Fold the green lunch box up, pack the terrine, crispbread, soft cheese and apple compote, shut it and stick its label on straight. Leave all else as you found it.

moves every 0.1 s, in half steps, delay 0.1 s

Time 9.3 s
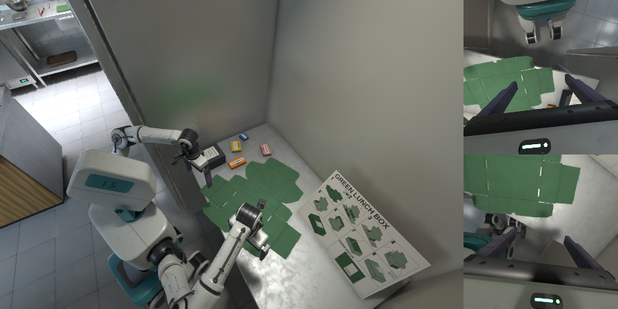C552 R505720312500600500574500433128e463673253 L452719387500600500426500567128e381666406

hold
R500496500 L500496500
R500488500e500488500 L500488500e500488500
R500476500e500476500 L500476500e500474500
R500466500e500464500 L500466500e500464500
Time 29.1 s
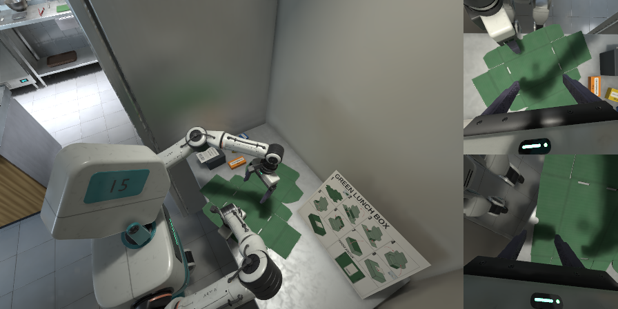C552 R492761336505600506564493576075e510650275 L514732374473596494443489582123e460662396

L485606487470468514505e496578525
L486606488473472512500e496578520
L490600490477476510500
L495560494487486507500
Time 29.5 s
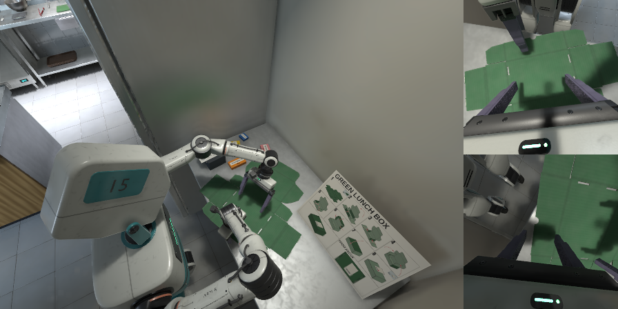C552 R492761336505600506564493576075e510650275 L511755371468588466426499568128e460680401

L497520497
hold
hold
hold
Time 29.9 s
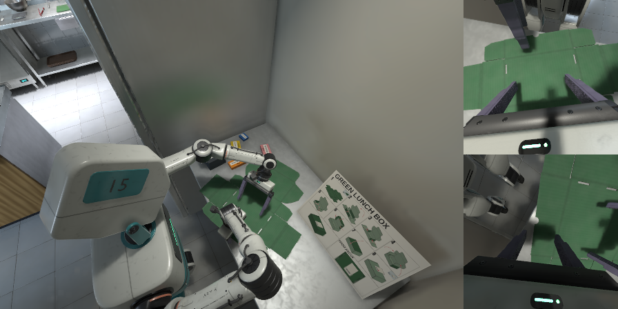C552 R492761336505600506564493576075e510650275 L511761370467586462424500565128e460686401

hold
R500510506 L500514503
R501522510 L497528506
R503528509 L498532504
R504526507 L500528503
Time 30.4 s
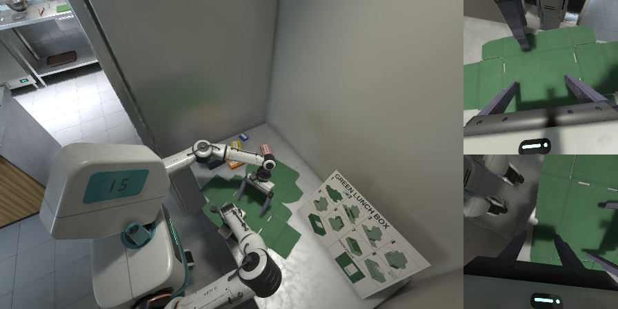C552 R492764337505600506564493576075e510652276 L510764371467587462424500565128e460688401

R505518506 L499520499
R508512509 L499518499
R512508513 L499518499500500500500
R518506519
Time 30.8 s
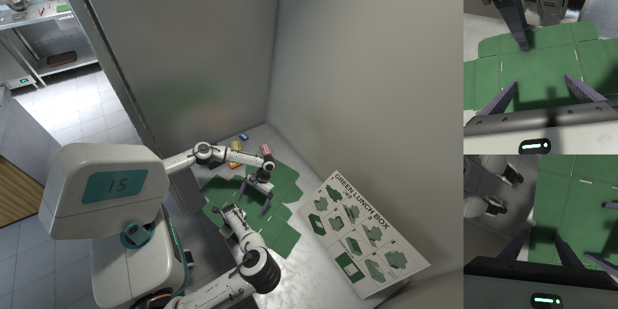C552 R493767338504600505564493576076e510655278 L510766371468587462424500565128e460690400

R519500520 L499518499
R512492513
R508476509
R511462512
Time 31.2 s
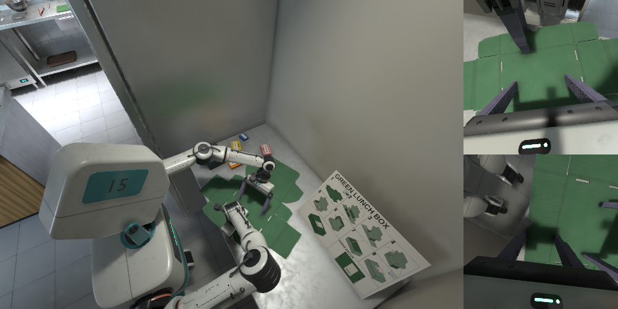C552 R494767340504600504564494576076e511656279 L511766372468587462424500565127e460690400

R516456518
R512462513500500500500e493480496
R493492493
R476524471
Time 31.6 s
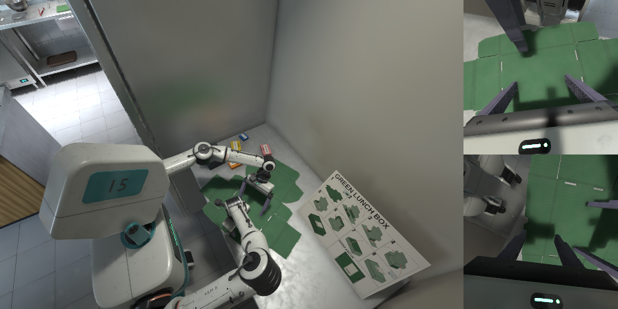C552 R497759343504600505564493576075e510653277 L511766372468587462424500565127e460690400

R481544474
R495546491
R507530507
R512508516500500500495
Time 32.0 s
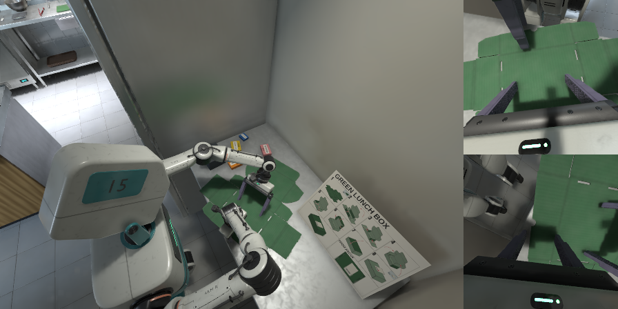C552 R493766338505600505564493576075e510655278 L511766372468587462424500565127e460690400

R512486513
R508472509500500500485e493482496
R510460510
R511456515500500500477
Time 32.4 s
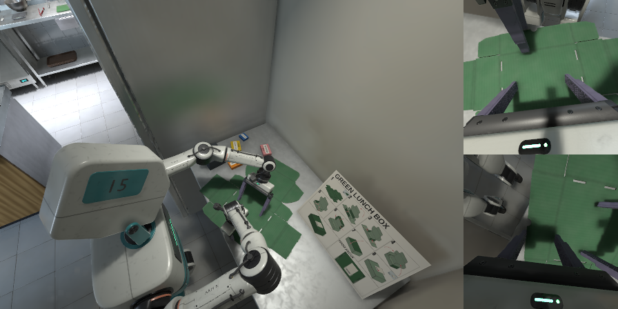C552 R495764341505600505564493576071e510654278 L511766372468587462424500565127e460690400

R518462519
R519472521500500500482
R516494518503500497500
R512514513504500496488
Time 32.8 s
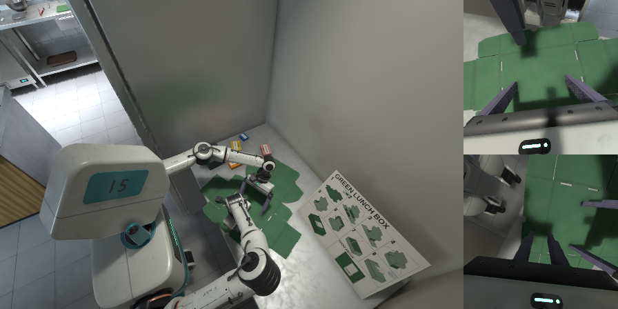C552 R498756344505600506564493576030e510652277 L511766372468587462424500565127e460690400

R510516510497500503500
R507508507491500508482 L499516499
R503504503493500507500 L499504499
L499492499
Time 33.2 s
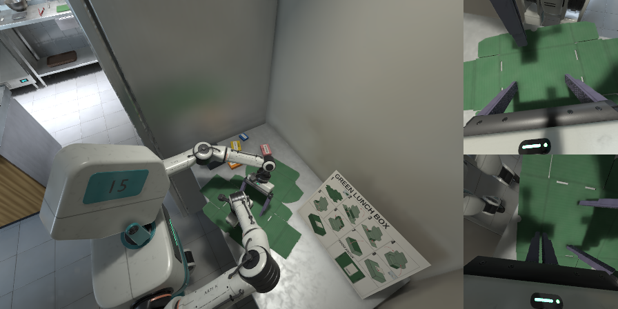C552 R500758347503600504564495576000e510655279 L511766372468587462424500565127e460690400

L499488499
hold
hold
hold
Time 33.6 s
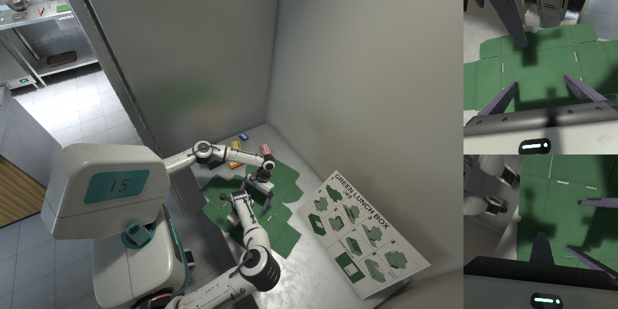C552 R500758347502600503564497576000e510656279 L510765371468587462424500565128e459689401

R484504480501500499540e497482491
R465508459503500497540e496470481
R462514453504500496540 L499500499
R469520461503500497540 L499502499
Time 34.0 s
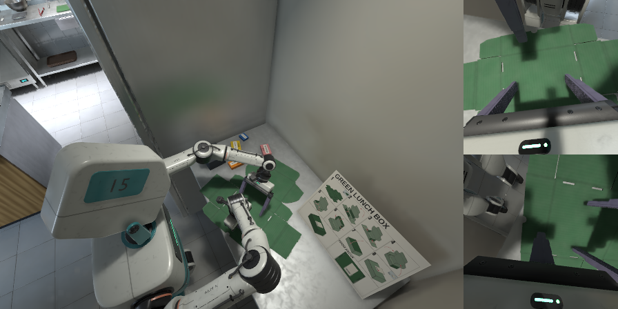C552 R496759342503600504564495576006e510652277 L511764371468587462424500565128e459689401

R484524480500500500540 L501512501
R497526497500500500529 L501520501
R504528504 L500518500
R505526506 L500518500
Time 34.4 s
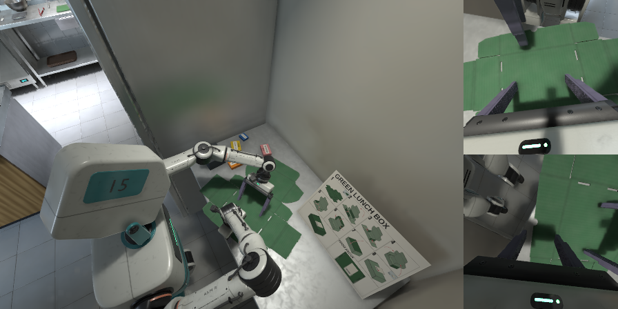C552 R492764337505600505564493576075e510652277 L510766371467587462424500565128e460690401

R507520507
R508512509
R507506507
hold
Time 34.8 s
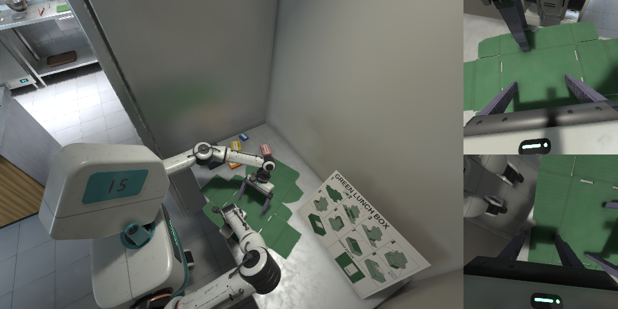C552 R493767338504600505564494576076e510655278 L510766371467587462424500565128e460690400

L500518500
hold
R508506509
R515504516 L500520500
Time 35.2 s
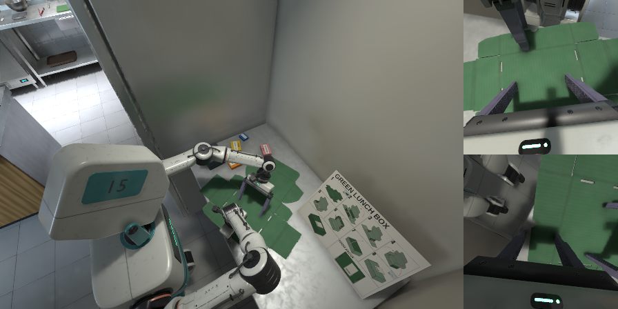C552 R493767338504600504564495577076e511656278 L510766371467587462424500565128e460690400

R522502523e495500510 L500522500
R515500516
R508496509
R508490509
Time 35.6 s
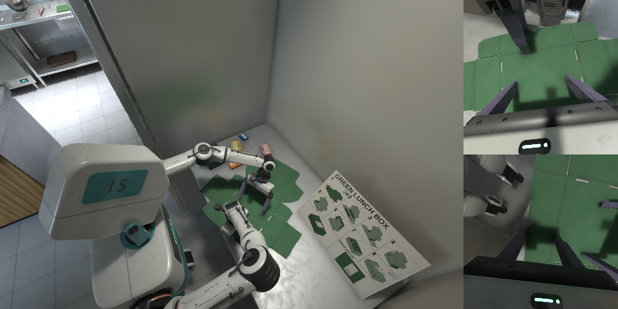C552 R495767340504600504564494576076e510656280 L511766372468587462424500565127e460690400

R508484509
R510476510
R511472512
R511480512
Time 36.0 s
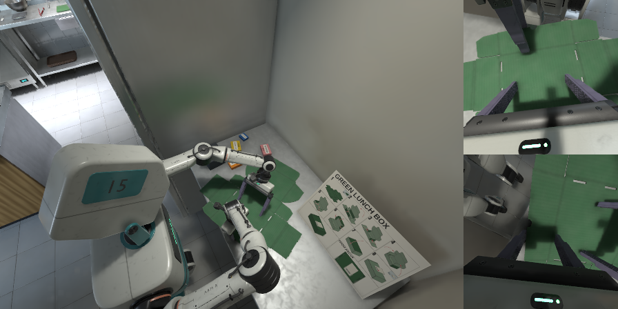C552 R495764341504600505564494576076e510655279 L511766372468587462424500565127e460690400

L496522498500500500500
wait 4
R501502501
hold
hold
R493508490 L497524500
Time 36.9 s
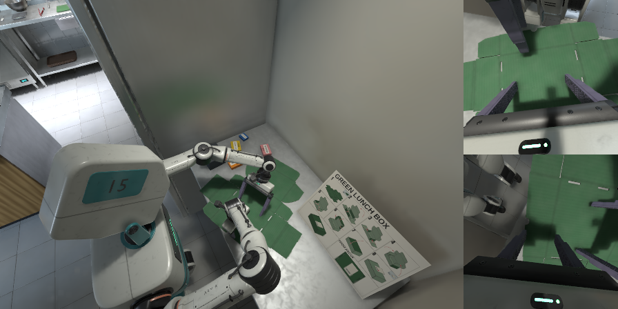C552 R496762342505600506564493576075e510654278 L511766372468587462424500565127e460690400

R487514480 L499526499
R491522484 L500530500
R497526494 L497532500
R503522503e498508510 L497536500
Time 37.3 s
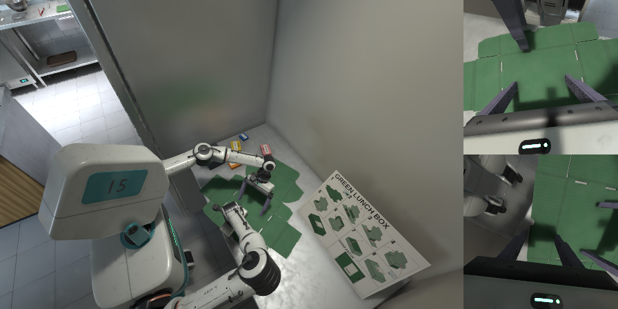C552 R494765339505600506564492576075e510654277 L511766372468587462424500565127e460690399

R507512507e497504508 L496538498e497508503
R511506512e500506506 L497540497
R515506516e501508504
R519506520e500506506 L496540496
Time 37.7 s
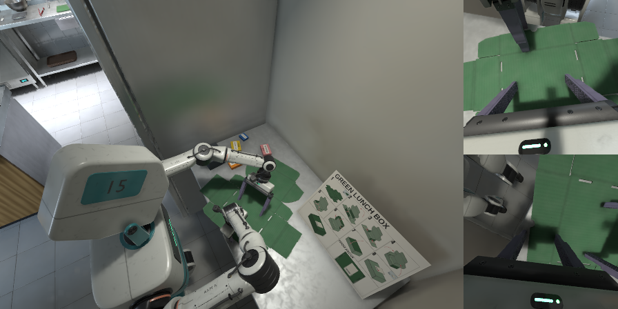C552 R494767339504600505564494576076e510656279 L511766372468587462424500565127e461690399

R518504519
R515504516
hold
hold
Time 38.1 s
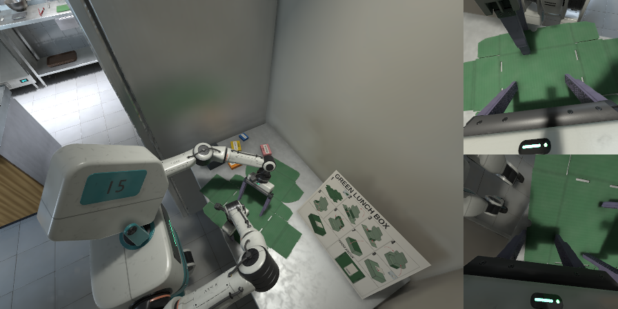C552 R495768341503600503564495577077e510657280 L511766372468587462424500565127e461690399

R514500515
R514496515
R515490516
R515486516
R516482518
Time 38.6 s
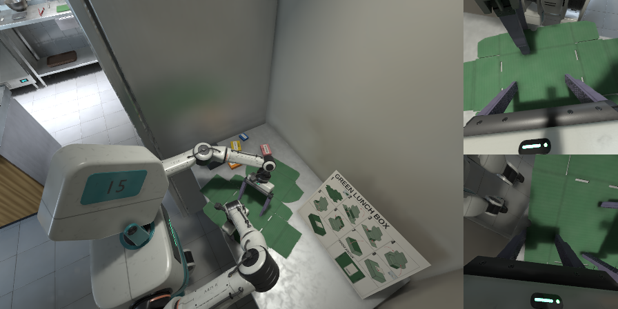C552 R495767341503600503564495577077e510657280 L511766372468587462424500565127e461690399

R516480518
R518478519
R519480520
R518486519
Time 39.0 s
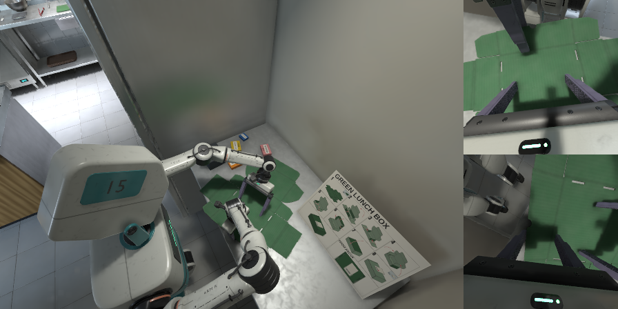C552 R495763341503600503564495577077e510655279 L511766372468587462424500565127e461689399

hold
R516496518
hold
R516496518
R519488520
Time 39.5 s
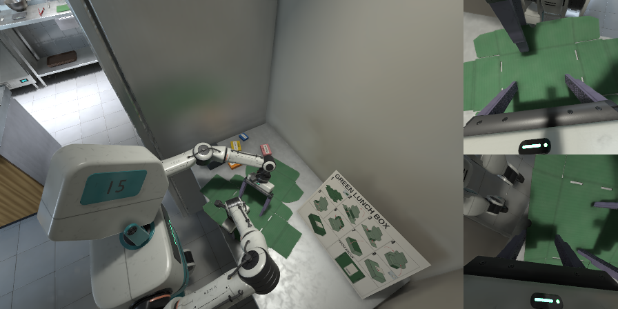C552 R496762341503600503564496577077e510655278 L511766372468587462424500564127e461689399

R522480523
R525478526
R520484522
R501506499e496486493 L496536496
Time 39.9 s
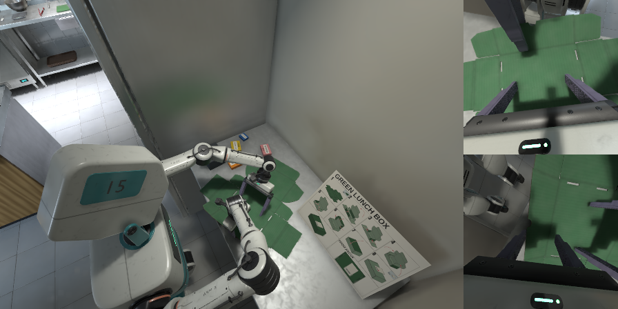C552 R497759342503600503564496577077e510654278 L511766372468587462423500564127e461689399

R481532477e496486493 L496534498
R481546474e500502503
R493546490e502516511
R507532507e502518511
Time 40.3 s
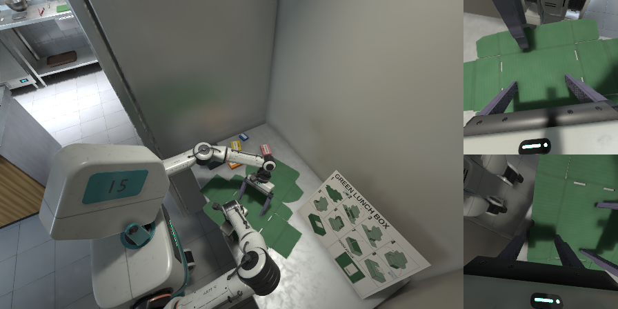C552 R494764339505600505564493576075e510653277 L511766372468587462423500564127e460690400

R515510516500500500495e501512507
R515488516e500498500
R510474510500500500485e499486493
R511460512e498482489
